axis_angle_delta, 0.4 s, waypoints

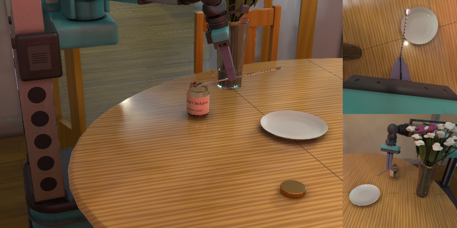R 395 -629 142, 26 -7 -96, -42 -91 -5, 3. Camera -240 -1959 686, 28 86 -42, 95 -31 -1

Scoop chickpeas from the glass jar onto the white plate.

position: -0.1 -0.3 0.0; rotation: 0.18 0.07 -0.98 1.8; gripper: 0.0
